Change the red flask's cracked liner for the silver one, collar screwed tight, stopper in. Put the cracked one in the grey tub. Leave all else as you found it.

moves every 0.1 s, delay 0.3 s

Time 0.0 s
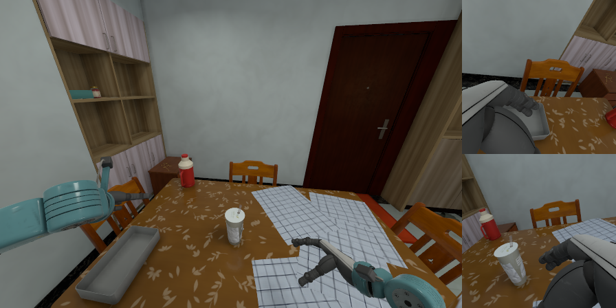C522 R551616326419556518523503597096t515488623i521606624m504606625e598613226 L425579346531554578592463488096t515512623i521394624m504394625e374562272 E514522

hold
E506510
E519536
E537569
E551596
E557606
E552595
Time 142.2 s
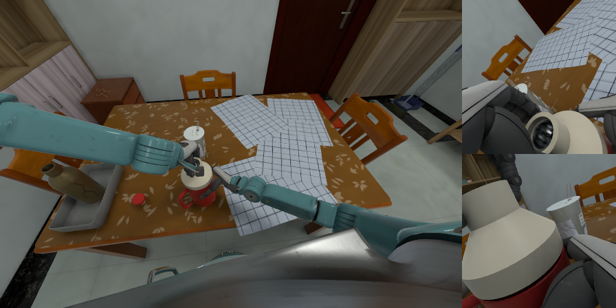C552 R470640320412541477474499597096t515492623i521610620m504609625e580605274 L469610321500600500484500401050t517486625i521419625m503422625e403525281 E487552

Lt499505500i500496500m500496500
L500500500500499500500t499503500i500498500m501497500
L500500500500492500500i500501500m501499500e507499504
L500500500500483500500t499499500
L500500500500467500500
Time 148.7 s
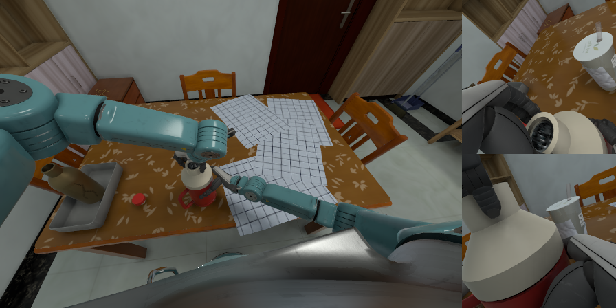C552 R470640321412541477474499597096t515492623i521610620m504609625e580605274 L469610321500600500578500437047t516484624i521421625m504423625e421533291 E487552

L500500500500548500500t500484497i500512498m500506499
L500500500500537499500t500499500i499500500m499500500
L501500500500520499500t501500500i499499500m500499500
L501500500500499500500t500501500i499498500m500498500
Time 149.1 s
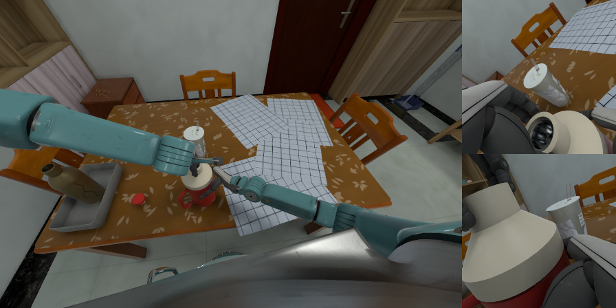C552 R470640320412541477474499597096t515492623i521610620m504610625e580605274 L469610321500600500510500401047t516484624i521421625m504423625e406528284 E487552

L500500500499478500500t500501500i500498500m501498500
L500500500499460500500t500502500i500498500m500497500e528506516
L500500500500449500500t500505500i500496500m500496500
L501500500501445501500t499503500i501498500m500498500
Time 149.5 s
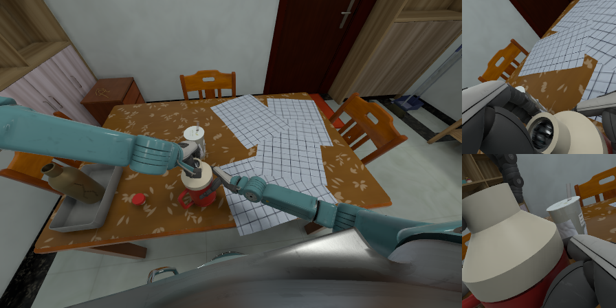C552 R470640320412541477474499597096t515492623i521610620m504610625e580605274 L469610321500600500493500400052t516487624i520419625m503421625e405528283 E487552

L500500500500445501500t499501500i501501500
L500500500500445501500t499499500
L500500500500452501500t499495500i500505500m501505500
L501500499500463500500t500495500i500505500
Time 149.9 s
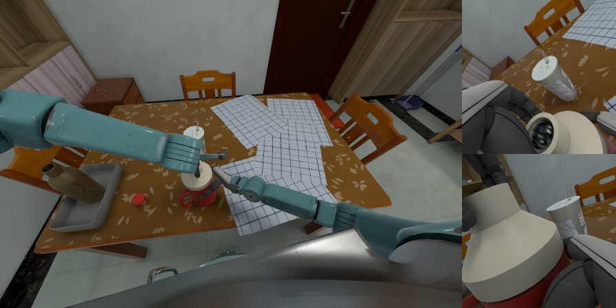C552 R470640320412541477474499597096t515492623i521610620m504609625e580605274 L469610321501600500561500421059t516490625i521416625m503417625e420534290 E487552

L500500500500481500500t500495500i500505500m500505500e511499502
L500500500500501500500t500499500i500501500m499500500
L500500501500522500500t502480497i499512498m500505499
L500500501500540500500t504461489i499525494m501512496
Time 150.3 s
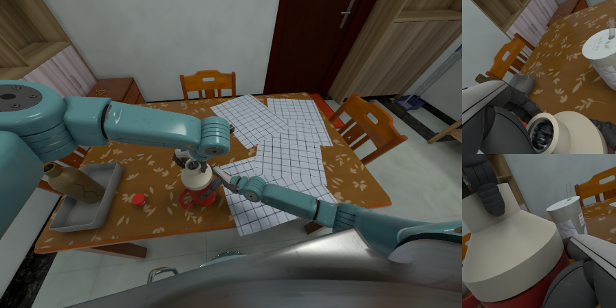C552 R470640320412541477474499597096t515492623i521610620m504609625e580605274 L469610321501600500596499471051t515487625i521420625m504421625e429538292 E487552

L499500500500551500500t505451481i499533490m501517495
L499500500500555500500t503457485i500529492m501514496
L500500500500555500500t502461487i500528493m501515496
L500500500500554499500t501467491i500524495m501512498
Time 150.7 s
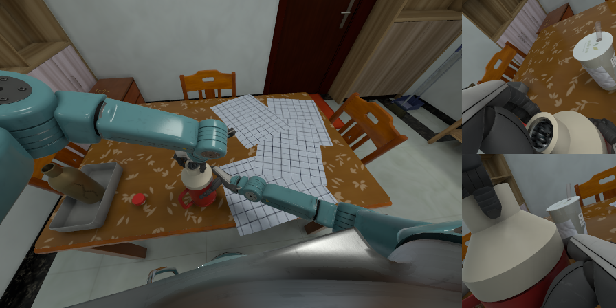C552 R470640321412541477474499597096t515492623i521610620m504609625e580605274 L469610321500600500578500437047t516484624i521421625m504423625e422532291 E487552

L500500500500548499500t500483497i499512498m500506499
L500500500500538500500t501500500i499500500m499500500
L501500500500524500500t500501500i499499500m500499500
L501500500500511499500t500501500i500498500m500498500e495495496
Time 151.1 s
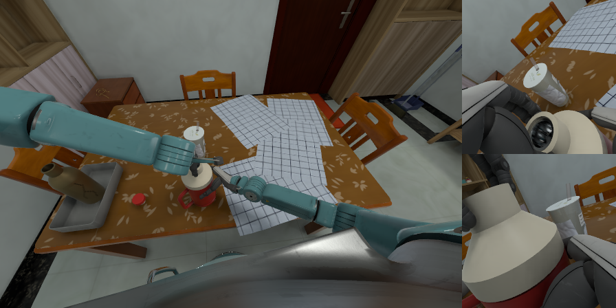C552 R470640321412541477475499597096t515492623i521610620m504609625e580605274 L469611321500600499511499401046t516484624i522421625m504423625e406527284 E487552

Lt499501500i500498500m500498500
L500500500500500500500t499501500i500498500m500497500
Lt499504500i500496500m500495500
L500500500500498500500t499503500i500498500m500497500
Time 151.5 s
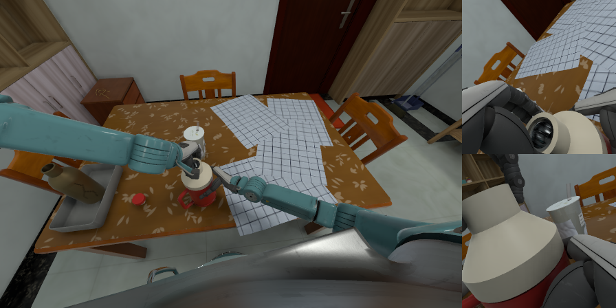C552 R470640320412541477474499597096t515492623i521610620m504609625e580605274 L469610321501600500481500402051t517486625i521419625m504421625e403525281 E487552

L500500500500492500500t499502500i500501500m500499500
L500500500500483500500t499500500
L500500500500469500500
L500500500500457500500
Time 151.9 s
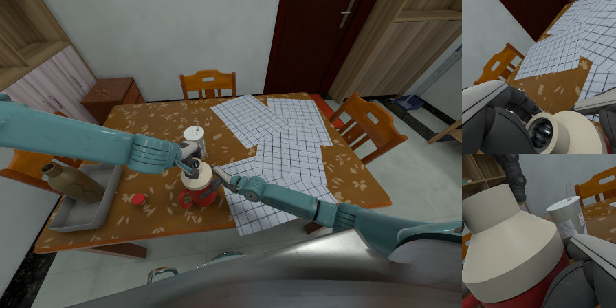C552 R470640320412541477474499597096t515492623i521610620m504609625e580605274 L469610321500600500483500401058t516489625i521416625m504417625e403525282 E487552

L500501500500452500500
L500500500500451501500
L500500500500451501500
L501500500500450500500e533513510
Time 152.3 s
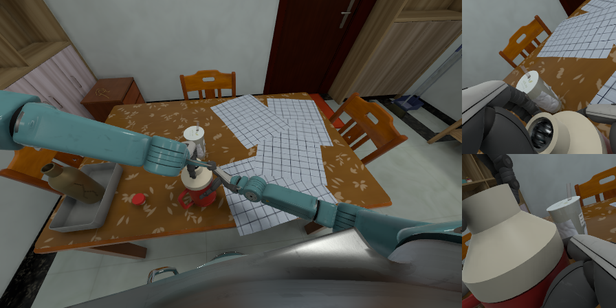C552 R470640320412541477474499597096t515492623i521610620m504609625e580605274 L469610321501600500532499405057t515489625i521418625m504417625e414530288 E487552

L501500500500450500500
L500500500500451501500e529510506
L500501500500451501500
L501500501500453500500t500498500i500503500m501503500e515528501
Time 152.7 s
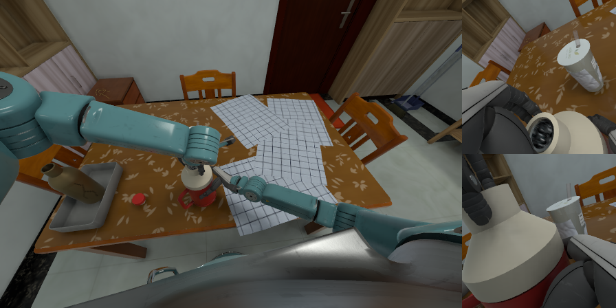C552 R470640320412541477474499597096t515492623i521610620m504609625e580605274 L469611321501600500587499450057t515489625i521418625m504417625e427536292 E487552

L500500500500461500500t500496500i500505500m501505500
L498501499500471500500t500496500i500501500m500505500e506519499
L500500500500484500500t500496500i500499500m500505500
L500500501500494500500t500501500m500505500
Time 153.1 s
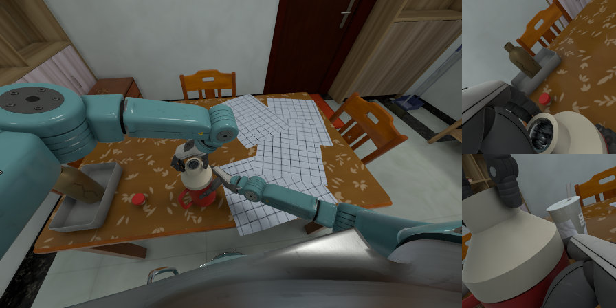C552 R470640320412541477474499597096t515492623i521610620m504609625e580605274 L469610321500600500598500518055t515489625i521419625m504419625e435545293 E487552

Lt501500500i500501500m500501500
Lt502481497i500513499m500506499
Lt504460489i499526495m500512496
Lt506449480i499533490m501518494
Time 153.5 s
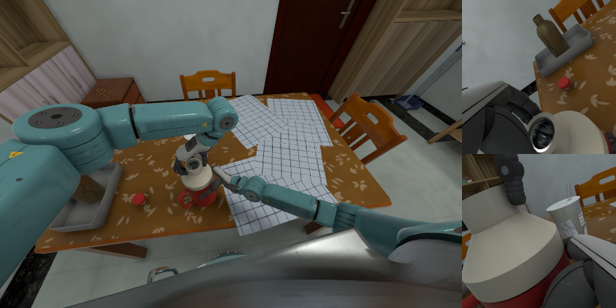C552 R470640321412541477474499597096t515492623i521610620m504609625e580605274 L469611321500600500593500538051t514487625i521419625m504423626e436547293 E487552

L500500500500501500500i499533490
L499500500500504500500t506449479i499535489m501520494
L499500500500509500500i499536488
L499501500500518500500
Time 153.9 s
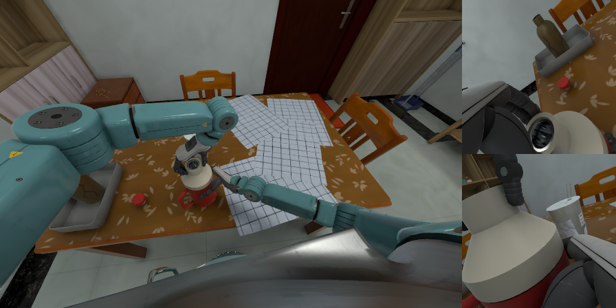C552 R470640321412541477474499597096t515492623i521610620m504609625e580605274 L469611321500600500593500537046t515484624i521422625m504424625e436547293 E487552

L500501500500527500500e494481501
L500500501500532500500e495469501
L500500500500532500500t504451480i499533490m501518494
L500500500500527500500
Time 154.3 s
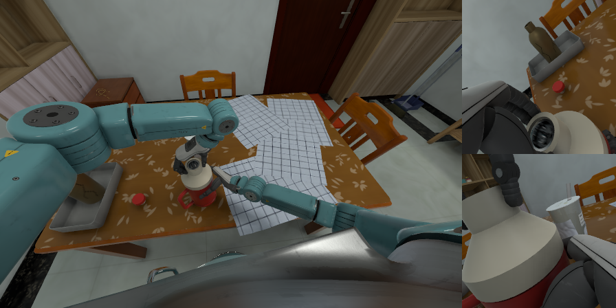C552 R470640321412541477474499597096t516492623i521610620m504609625e580605274 L469611321500600500598500519045t515484625i521422625m504425625e434544293 E487552

L500500500500522500500t503457484i500530492m501516495
L500500500500519500500t502462488i501526494m501514496
L500500500500519500500t503458485i500529492m501516495
L500500500500519500500t504453481i499532490m501518494
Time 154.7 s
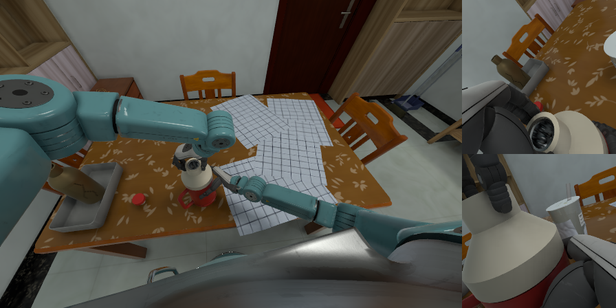C552 R470640321412541477475499597096t516492623i521610620m504609625e580605274 L469611321500600500597500477045t515484625i520422625m503424625e431536293 E487552

L500500500500519500500t505449478i499535488m501520493
L500500500500519500500
L500500501500519500500e488497497
L500500501500519500500t505449478
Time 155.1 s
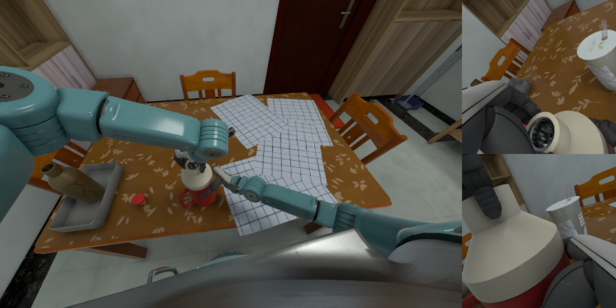C552 R470640321412541477475499597096t516492623i521610620m504609625e580605274 L469611321500600500587500451045t515484624i521422625m504424625e427533292 E487552

L500500500500519500500
Rt498538499i500465505m501469501 L501500500500519500500
L501500500500520500500
L501500500500520500500
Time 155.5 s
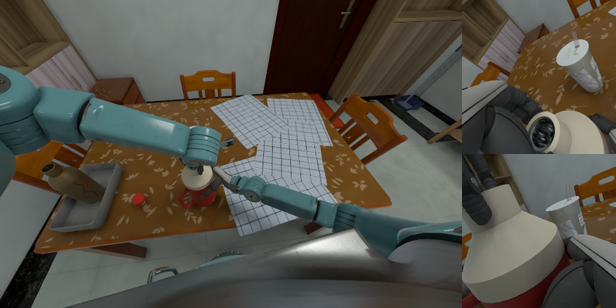C552 R470640321412541477475499597096t516492623i521610620m504609625e580605273 L469611321500600500570500429045t515484624i524422625m504425625e422531290 E487552

L501500500500519500500
L501500500500515499500
L501500500500511499500
R500500500500500500500 L500500500500497500500t497449478i498536488m501517494
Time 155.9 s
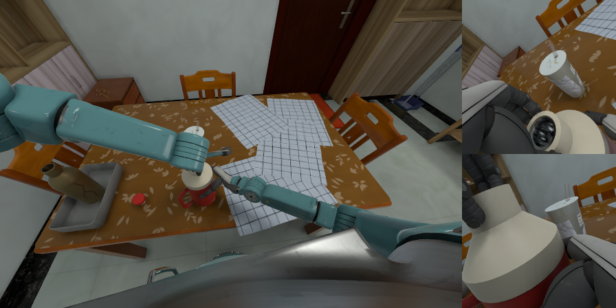C552 R470640321411541478476499597096t516492623i522610620m505610624e580606273 L469611321500600500549500413045t520484625i523422625m504426625e417529289 E487552

hold
hold
hold
Lt497449478
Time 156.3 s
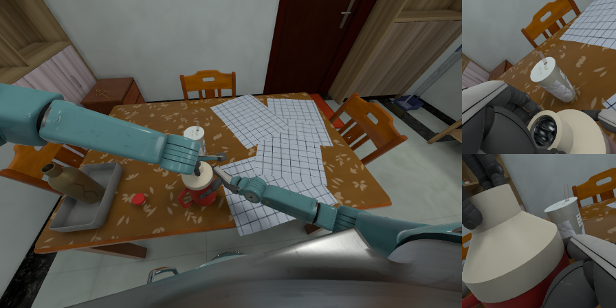C552 R470640321411540480477499597096t516492623i522610620m505610624e579607271 L469611321500600500545500411045t520484625i523422625m504426625e416529288 E487552

L501500500500503500500
L501500500500507500500
L500500499500510500500
L500500499500511500500
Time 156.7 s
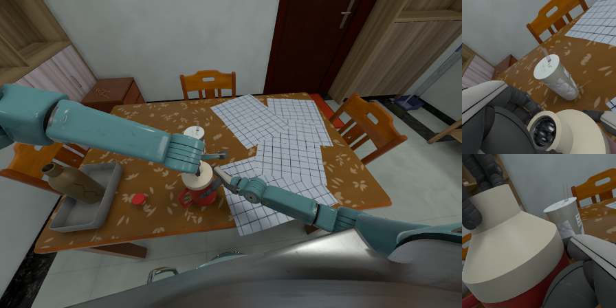C552 R470640321411541479477499597096t516492623i522610620m505610624e579607271 L469611321500600500546500411045t519484625i524422625m504426625e416529288 E487552

L501500500500511500500
R500500500500500500500 L500500500500500500500
Lt496449478
hold
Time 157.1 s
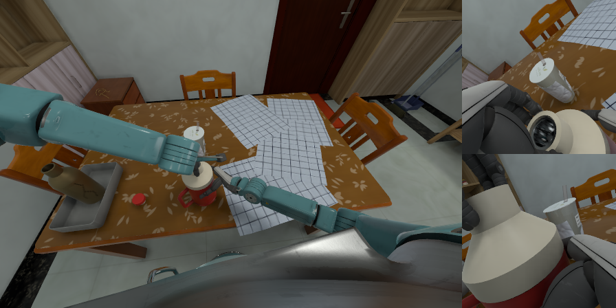C552 R471640321411541480478499597096t516492623i522610620m505610624e579607270 L469611321500600500536500407045t520484625i523422625m504426625e414528287 E487552

hold
hold
L500499499t500453482i496532490m501517494
Lt497477495i498515497m501508498
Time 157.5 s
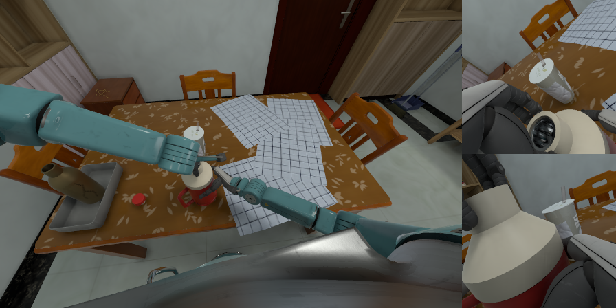C552 R470640321411541482479498598096t516492623i522610620m505610624e578608269 L469611322500600500538500408045t517484625i524422625m504425625e414528288 E487552

Lt500501500i501500500m500501500
L499497500t500501500i502499500m500499500
L500489500t500501500i501499500m500499500
L499480499500500500500t499501500i501499500m500498500
